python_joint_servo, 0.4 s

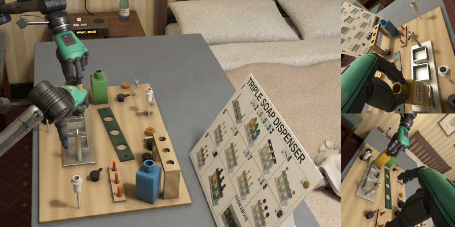R joints 88 74 -50 103 129 -78 -49, 479 -234 239, 14 26 -96, 16 95 28, 96, tips 15 -12 123, 23 106 124, 6 106 125, -10 40 66, -21 39 60. L joints 95 53 -64 111 97 -72 -9, 497 93 162, 2 -2 -100, -41 91 -2, 16, tips 15 -29 124, 23 -57 125, 6 -64 125, -10 -43 56, -22 -42 51. Torso joints 168. Base. Camera 483 -1174 902, 20 80 -56, 98 -22 4
right.servo_j([1.544, 1.292, -0.866, 1.792, 2.255, -1.354, -0.851])
right.gripper.move(0.096)
right.move_thumb(0.015, -0.012, 0.123)
right.move_index(0.023, 0.106, 0.124)
right.move_middle(0.006, 0.106, 0.125)
right.move_ring(-0.010, 0.040, 0.066)
right.move_little(-0.021, 0.039, 0.060)
left.servo_j([1.655, 0.928, -1.119, 1.932, 1.699, -1.253, -0.156])
left.gripper.move(0.016)
left.move_thumb(0.015, -0.029, 0.124)
left.move_index(0.023, -0.057, 0.125)
left.move_middle(0.006, -0.064, 0.125)
left.move_ring(-0.010, -0.043, 0.056)
left.move_little(-0.022, -0.042, 0.051)
torso.move(0.168)
base.move(0.000, 0.000, 0.000)

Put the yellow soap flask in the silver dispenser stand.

right.move_ring(-0.010, 0.040, 0.067)
left.servo_j([1.657, 0.954, -1.131, 2.003, 1.606, -1.215, -0.019])
left.gripper.move(0.001)
left.move_thumb(0.016, -0.044, 0.120)
left.move_index(0.022, -0.051, 0.123)
left.move_middle(0.006, -0.055, 0.121)
